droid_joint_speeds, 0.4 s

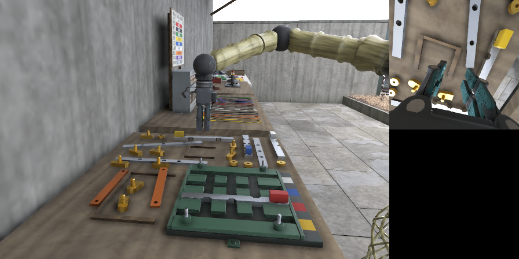R joints 114 62 56 102 99 76 48, 729 -422 95, 0 1 -100, -22 -98 -1, 44. Torso joints 648. Base. Camera 907 664 373, -13 -96 -26, -99 13 1

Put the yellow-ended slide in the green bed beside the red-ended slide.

[0.00, 0.18, -0.07, -0.25, 0.00, 0.00, -0.43, 0.61, 0.000, 0.000, 0.000, 0.000]
